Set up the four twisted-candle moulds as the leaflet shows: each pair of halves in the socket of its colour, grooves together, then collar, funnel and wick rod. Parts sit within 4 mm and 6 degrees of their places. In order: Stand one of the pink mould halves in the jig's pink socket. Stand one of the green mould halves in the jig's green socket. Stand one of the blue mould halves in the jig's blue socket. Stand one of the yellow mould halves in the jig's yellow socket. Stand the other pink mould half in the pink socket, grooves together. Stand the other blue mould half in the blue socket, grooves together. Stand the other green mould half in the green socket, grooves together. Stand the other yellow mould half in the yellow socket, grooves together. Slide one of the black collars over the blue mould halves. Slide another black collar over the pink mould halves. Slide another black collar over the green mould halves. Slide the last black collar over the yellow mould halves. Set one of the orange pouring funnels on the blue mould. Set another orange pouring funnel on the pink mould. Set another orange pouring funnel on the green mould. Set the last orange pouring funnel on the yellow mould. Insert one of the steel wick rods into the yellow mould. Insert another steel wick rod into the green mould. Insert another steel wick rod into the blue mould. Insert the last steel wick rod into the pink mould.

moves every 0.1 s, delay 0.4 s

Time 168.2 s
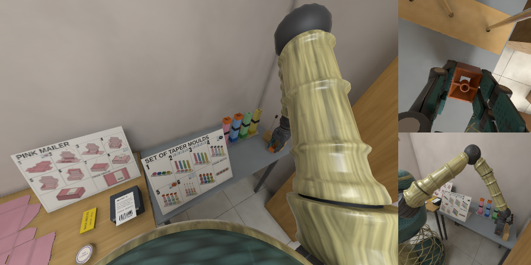C542 R627662395500600500551499414035e568510352

R473454527500502500500
R473455529500502500500
R472457532
R472461534500501501500
R470466537500501500500e480505499
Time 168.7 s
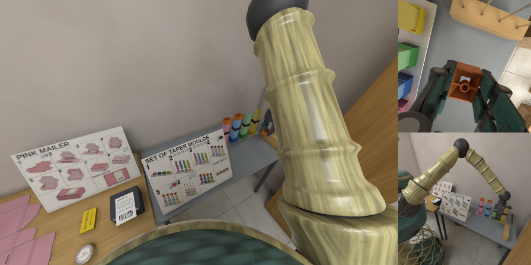C542 R613638406500600500549500413035e546501346

R469472538500501500500e482509502
R473481532e488509504
R481489523
R491495512
hold
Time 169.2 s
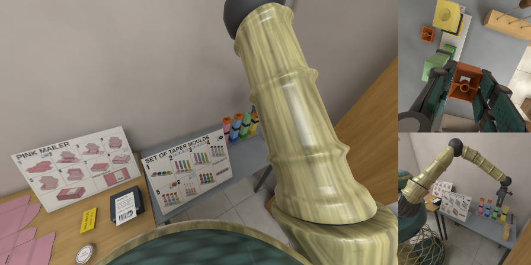C542 R596614426501600499547499412035e532499342

hold
hold
hold
hold
hold
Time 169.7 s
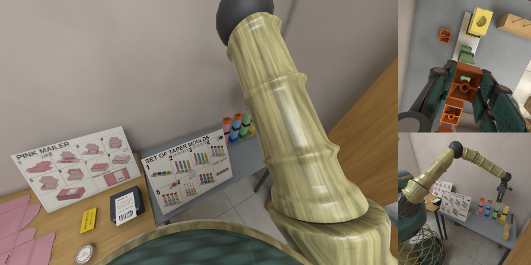C542 R589610434500600499546499411035e529502343

R500499499
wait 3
R500507500
R499514499
R499516500
R500512500
R500510499
R499509499
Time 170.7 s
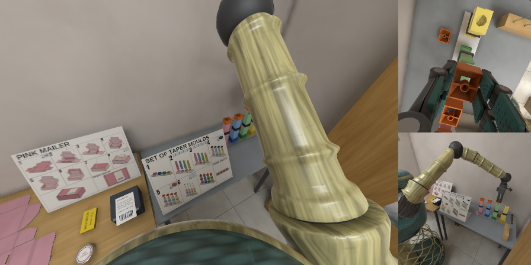C542 R589612434500600499546499411035e529502343

R499509500
R500509500
hold
R500502499
hold
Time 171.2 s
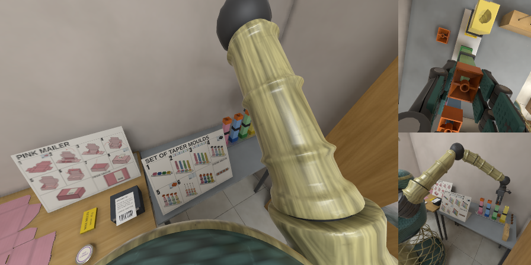C542 R589619434500600499546499411035e530505345

hold
R500500500500501500512
hold
hold
R499499500
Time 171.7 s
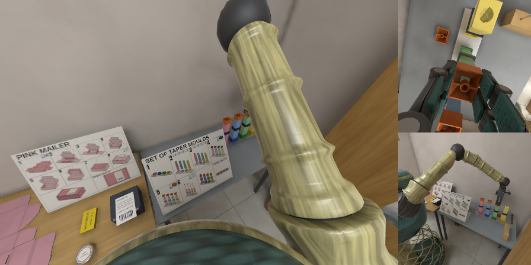C542 R589621434500600500546499411035e530506346

hold
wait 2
R500490501e496499498
R500480504
R498476513
R498479522
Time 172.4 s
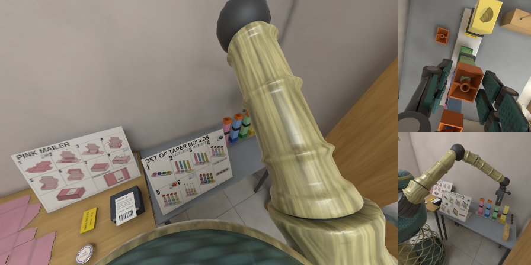C542 R589621434500600500546499411047e530506346

R497491531
R495504535
R493519535
R494532531501500500503e508536522
R496545524
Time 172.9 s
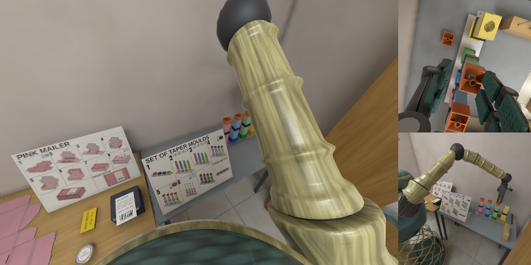C542 R589611440500600500546499411047e530506346

R498553517
R500556509
R502556503
R503555499e504530512
R504552496e502529510
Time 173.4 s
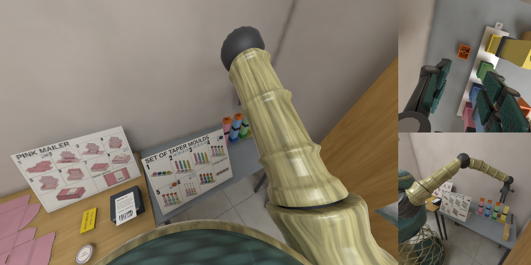C542 R586624457501600499546499411050e536523357

R504541495
R503528495
R502513497
hold
hold
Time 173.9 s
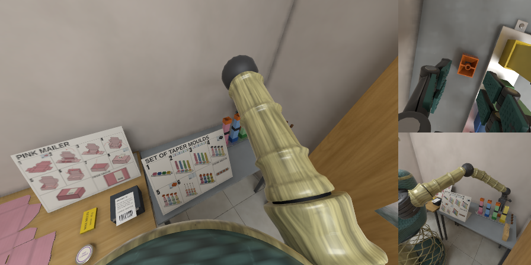C542 R587654459500600499546499411050e539540364

hold
R500508499
R500516499
R500521500
R500519501
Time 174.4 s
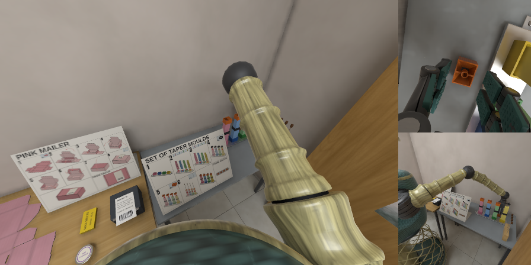C542 R588661458500600500546500411050e540543365

R500516500
R499511499
R499506500
hold
hold
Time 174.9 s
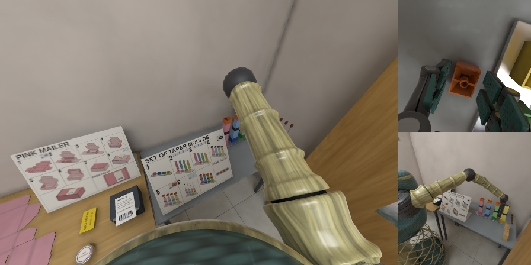C542 R588671458500600500546499411050e541548367

R500499499500500500481
hold
hold
hold
hold
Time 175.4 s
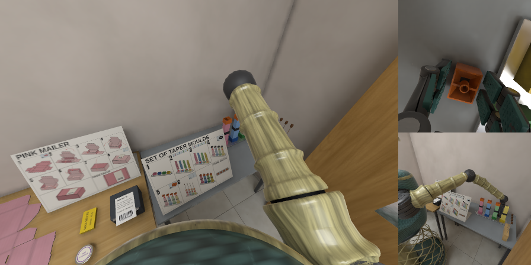C542 R588673458500600500546500411050e542551367

R499500500500500500494
hold
hold
hold
R500488500
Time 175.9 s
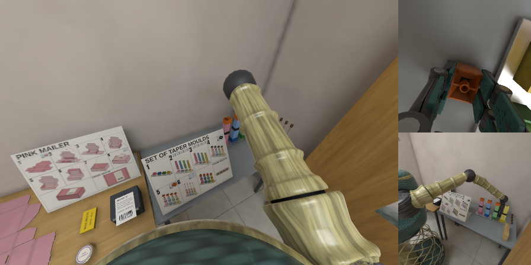C542 R588673458500600500546500411035e542550367

R500474501e494486496
R502458504
R504448506
R507443508
R510443508
R512443504e505476493
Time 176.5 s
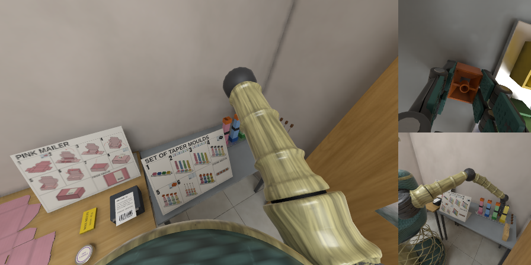C542 R588668458500600500546500411035e540547366

R514444498
R517446490
R521449482
R524456474
R525464469e501468484
